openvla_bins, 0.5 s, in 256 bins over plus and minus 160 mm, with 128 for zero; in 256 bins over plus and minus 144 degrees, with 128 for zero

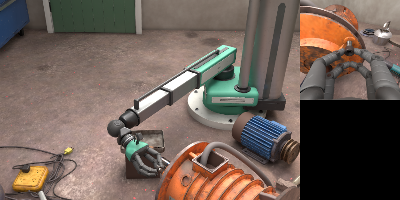R 22 269 1345, 65 62 -43, -72 32 -62, 16, tips 19 -18 146, 18 15 146, -18 5 143, -18 -5 143. Camera 1184, -1 -86 -51

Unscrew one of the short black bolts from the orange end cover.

121 127 116 94 99 150 3 128 129 127 128 129 129 128 128 128 128 128 128
